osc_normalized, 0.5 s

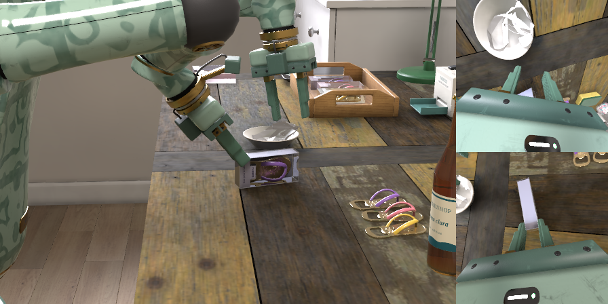R 497 99 815, 58 17 -80, 27 -96 -1, 25. L 603 254 845, 15 -11 -98, 90 -40 18, 44. Camera 423 -1090 1196, 5 95 -30, 100 -5 -1

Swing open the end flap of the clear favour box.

[-0.001, 0.005, -0.002, 0.000, 0.000, 0.000, 0.67, 0.041, -0.250, 0.026, 0.097, 0.055, -0.519, 0.19]
